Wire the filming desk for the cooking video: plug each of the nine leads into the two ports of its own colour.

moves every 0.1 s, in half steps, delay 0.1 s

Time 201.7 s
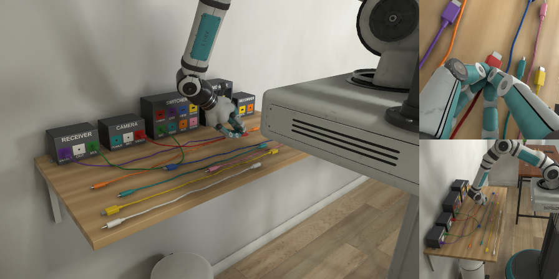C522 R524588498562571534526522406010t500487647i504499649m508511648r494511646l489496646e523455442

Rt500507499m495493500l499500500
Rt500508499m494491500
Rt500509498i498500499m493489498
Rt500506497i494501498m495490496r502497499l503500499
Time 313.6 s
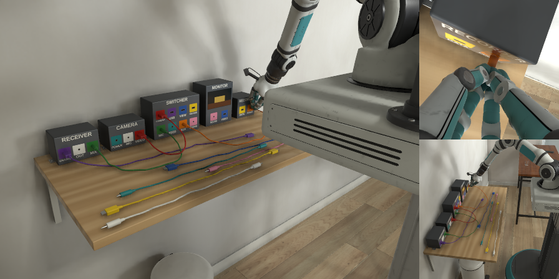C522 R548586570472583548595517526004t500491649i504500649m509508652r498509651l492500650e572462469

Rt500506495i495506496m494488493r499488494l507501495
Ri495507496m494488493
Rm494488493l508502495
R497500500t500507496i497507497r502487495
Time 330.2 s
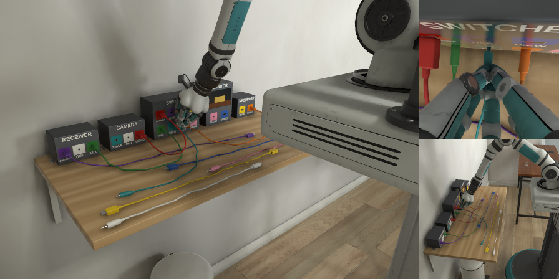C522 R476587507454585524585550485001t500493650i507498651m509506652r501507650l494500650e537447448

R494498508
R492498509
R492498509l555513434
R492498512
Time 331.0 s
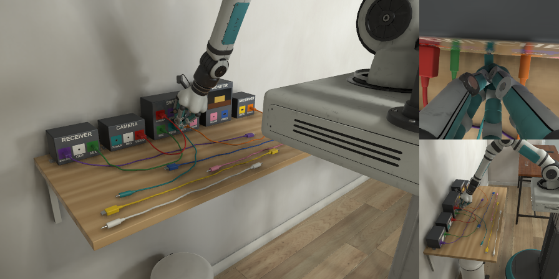C522 R475587509454586523585550485001t500495649i507497651m513505652r504506649l494503649e536449448

Ri444518432
Ri445519432r526452436l554510435
Rt500540465i449518443m460456441r523455447l550510446
Rt500535472i454517455m464460453r519459458l545510457
Rt500529478i461515466m469465464r515464469l538508468
Rt500523484i469512477m474472475r509471479l530506478
Rt500516489i479509485m480479483r503478487l520503486
Rt500509494i489506493m487487491r498486494l510500494
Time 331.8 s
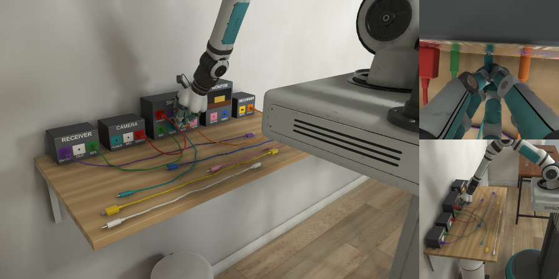C522 R474587509454586523585550485003t500494649i508498651m513507652r503508649l493503650e536449449

Rt500506496i495505497m491491494r496490497l505499497
Ri495505497r498490497
Rt500507495m492489493r499489496l507500496
Ri495505496m492489493
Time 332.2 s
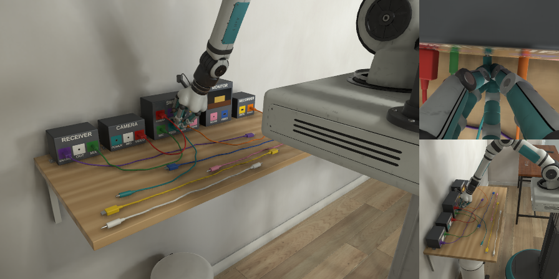C522 R474587510454586524585550485005t500493649i509499651m513509653r500509650l490502650e536449449

Rt500506495
Ri496505497m493489494r500489496
Rl507501497
R493500507i495505498r501489496
R491496505l506501497
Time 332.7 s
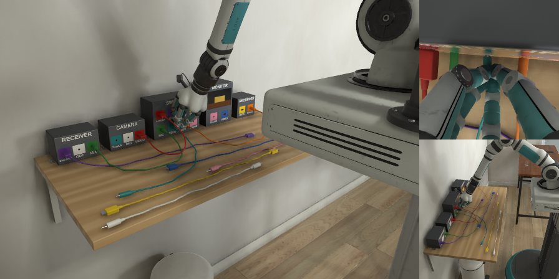C522 R474586510454586524585550485006t500492647i509499650m513509652r499509650l490501650e536449449

R490496506
R491498508i494505497
R491500508m493488494
R491500508t500506497i494505497
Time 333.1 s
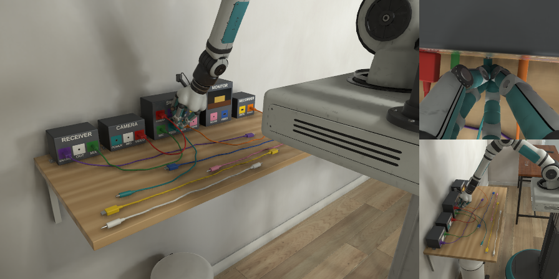C522 R474586510454586524585550485007t500492647i508500651m513510652r498511652l490501650e536448448

hold
Ri493505497
hold
R494500505l505501497
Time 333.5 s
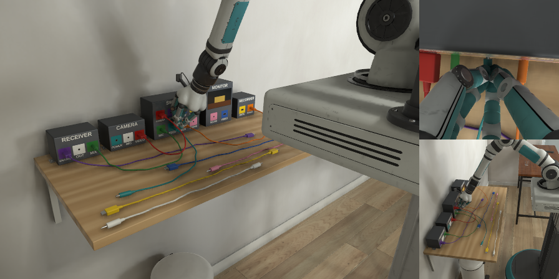C522 R474586510454586524585550485008t500492647i508500651m513510652r498511652l491501649e536449448

R499498501m494487494r504487495l505502497
R501498501t500504497i496504497m495489494r503489495l503501497
R501498501t500497498i503503499m500494496r499495497l497499499
Rt500490498i513500500m504501495r494502496l490497498
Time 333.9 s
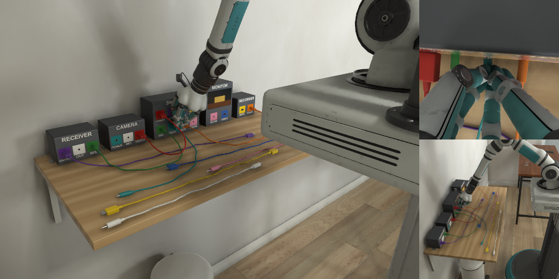C522 R474586510454585524585550485007t500491648i507500650m513509652r499510651l490500649e536448448

Rt500489498i514499500m505502495r493504496l489497498
R499498501i511500498m502503495r492504494
Rt500498500i505501499m499500497r494502495l497498500
R504498496506494500500t500498501i505501499m500502499r495503498l498498500
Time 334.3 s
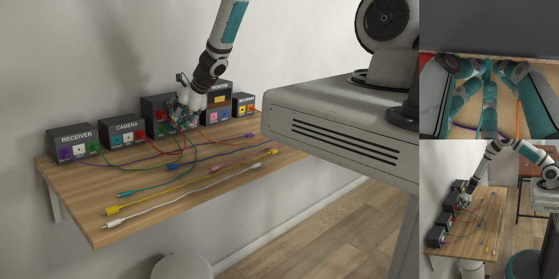C522 R474586510454585524585551485022t500480645i516499648m518513647r492513646l480498647e536448448

R507498493513488499500t500496501i508499500m503504500r496505502l497497500
R510498491517482501500t500496501
R509498489520480501500t500498500i505498499m500503500r499502502l498498500
R509498492520480501500i501497500m498501500l500499500
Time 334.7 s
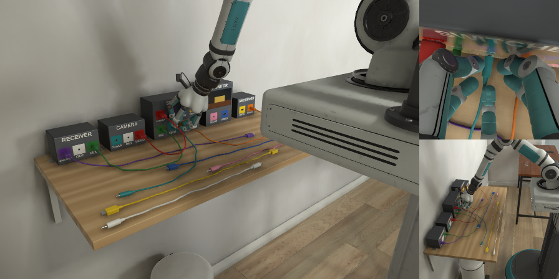C522 R475586509451583527586552498030t500477646i522499648m520516647r487517646l478495647e537447448

R509500492520480501500t500501500i499497500m496501500l501499500
R507498493521480500500i498498500
R504498496521480500500m497500500l501500500
R503498497520480501500t500501500i499499500l501500500
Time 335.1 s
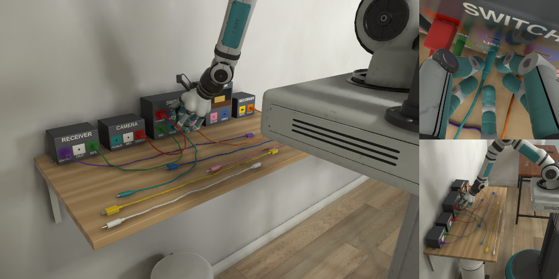C522 R476585508446578532584551519029t500478646i522495647m516518647r487517647l478494647e538447448

R503500497520480501500m498499500
R501498499517484501500i499499500
Rm498500500
Ri499499499l501500500
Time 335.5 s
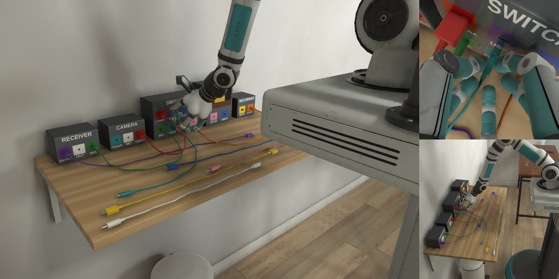C522 R476585508441573535580548535027t500479646i521494647m515517647r487517647l479494647e538448449

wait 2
Rm499500500
hold
R501502499
R500506500
R499506501
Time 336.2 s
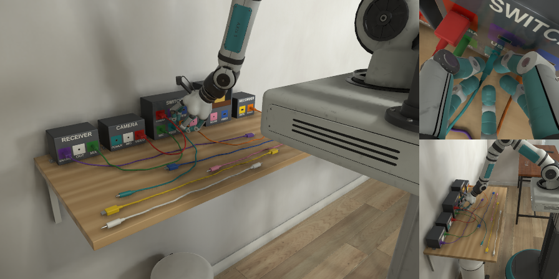C522 R476586508441573535580548535027t500479646i520494646m513517647r487517647l480494647e538448449

R497504503
hold
hold
Rt500501500i499500500m498498500r502499500l502500500
Rt500504500i495501500m497495500r504496500l505501500
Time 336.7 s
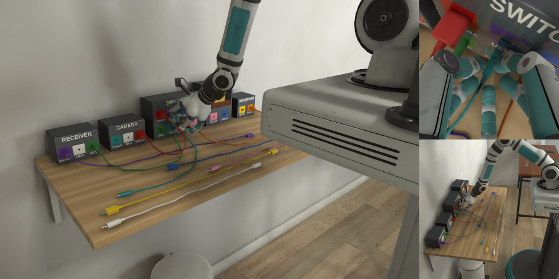C522 R475587508441573535580548535026t500479646i520494646m513517647r487517647l480494647e537449450

Rt500504500m497495500l505501500
Rt500504500i495501500m496495499r503495500l505502500
Rt500504501i495502500m496495500r503495500l505502500
Rt500504500i495502500m496495500r503495500l505502500
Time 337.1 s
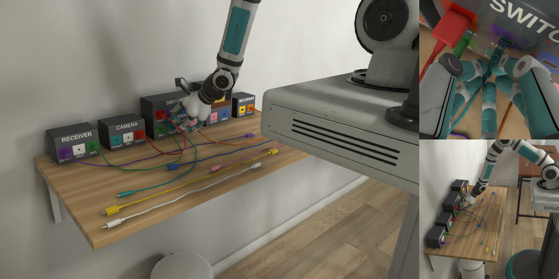C522 R475587508441573535580548535015t500483646i515495647m509512647r491513647l485495647e537449450

Rt500505500i495502500m497495500r504495500l506502500
Rt500506499i495502499m496494499r504495499l506502499
Rt500505500i494502499m495493501r502497499l502501499
Rt500506500i493502500r501498498
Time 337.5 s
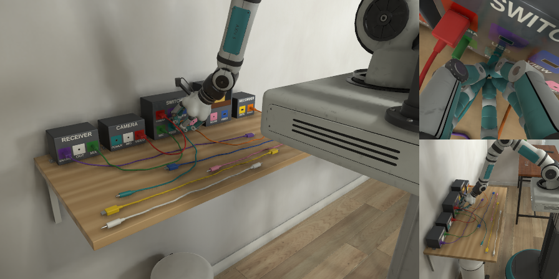C522 R475587508441573535580548535007t500488647i511496647m506509648r493510648l488496648e537449450

Rt500506499i492503501
Rr503496498l504501499
Rt500505496i492503494m494490494r506492496l508503496
hold
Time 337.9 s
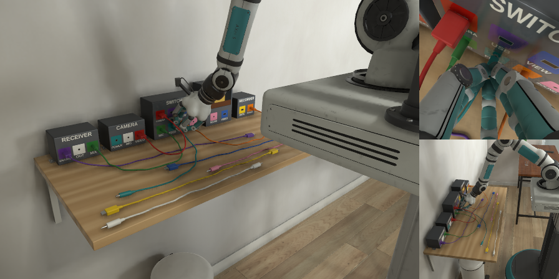C522 R475587508441573535580548535005t500490648i510497651m505508651r492510648l488496648e537449450

Rm494490495
hold
R500500500i493503495m493491495
hold
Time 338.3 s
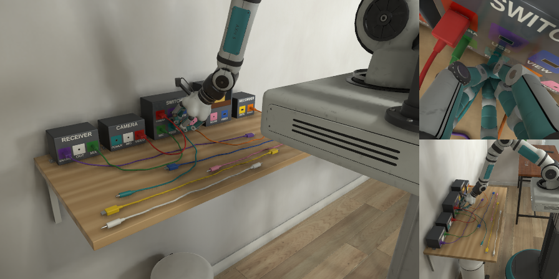C522 R475587508441573535580548535004t500490647i510497648m504507651r493509648l488496648e537449450

Rt500511494i484506489m487483488r510485489l517506490
Rt500525482i465512469m475465466r522469469l535512470
R501498501t500536467i454515445m468456438r529460444l546516446
R498496504t500536465i453515441m468456433r529460440l547518441
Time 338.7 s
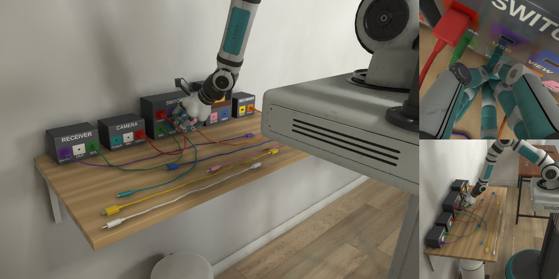C522 R475587508441573534580548535000t500493646i509497647m503504650r494508648l490495648e537450450

R495496510t500535467i454515443m469457435r529460441l546519442
R492496512
R494496514t500533469m470457436
R491494516
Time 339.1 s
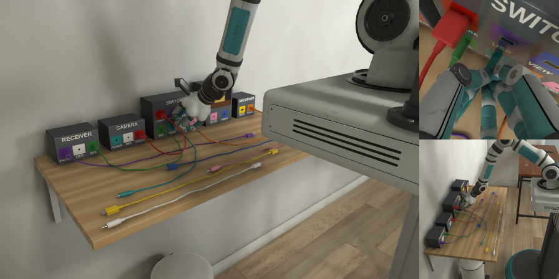C522 R475588508442574534581548535000t500495644i508498646m501504649r494508647l490494647e537450450

R489494518
hold
hold
hold
hold
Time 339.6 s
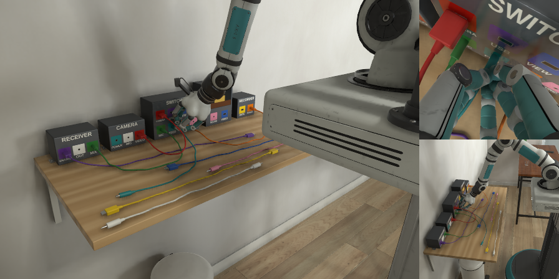C522 R475587508442574533581547535000t500496644i508499646m501504649r493507647l490494647e537450450

hold
hold
hold
hold
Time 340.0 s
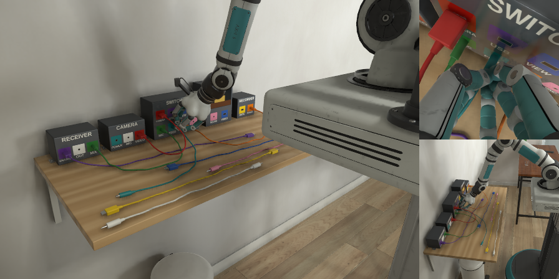C522 R475587509442574533581547535000t500496643i508499646m501504649r493507647l490493647e537450450

hold
hold
hold
hold
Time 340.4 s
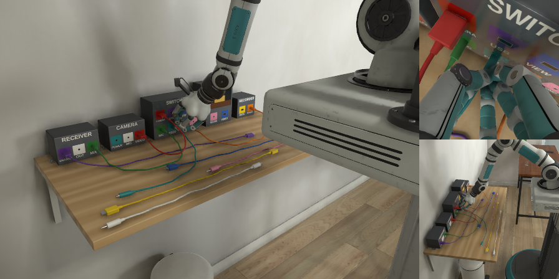C522 R475587509442574533581547535000t500496643i508499646m501504649r492507647l490493648e537450450

hold
Rl545521442
hold
hold
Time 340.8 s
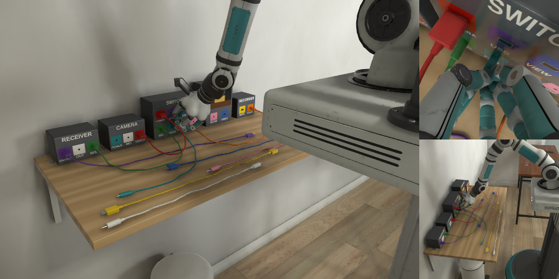C522 R474587509442574533581547536000t500496643i508500646m500504649r492507647l490493648e537450450

hold
hold
hold
hold
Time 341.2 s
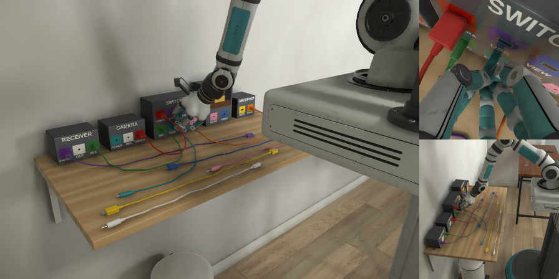C522 R474587509442574533581547536000t500497643i508500646m500504649r491506647l490492648e537450450

hold
Rl545522442
hold
hold
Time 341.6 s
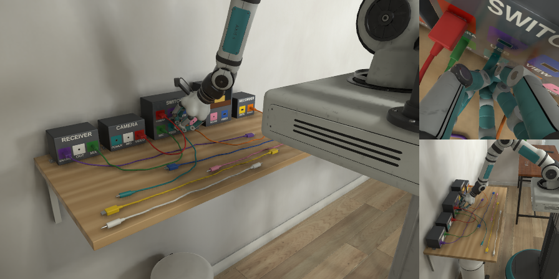C522 R474587509442574533581547536000t500497643i508501646m500505649r491506647l490492648e537450450

Rl545523442
hold
hold
hold
hold
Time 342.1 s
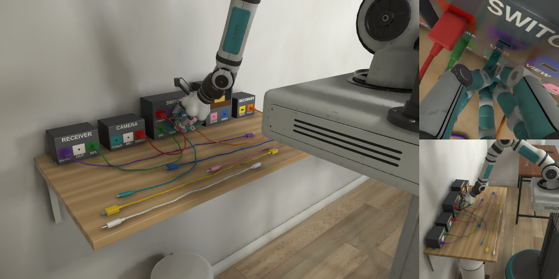C522 R474587509442574533581547536000t500497643i508501646m499505649r491506647l490491648e537450450

hold
Rt500530471
Rl545524441
hold
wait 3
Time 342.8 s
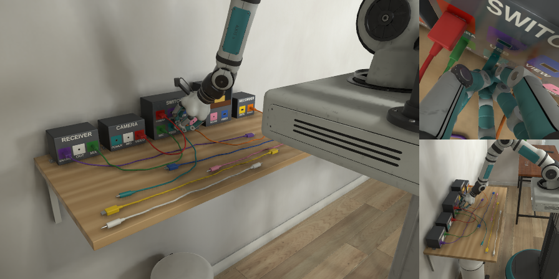C522 R474587509442574533581547536000t500498643i508502646m499505649r490505647l491491648e537450450

hold
hold
hold
hold
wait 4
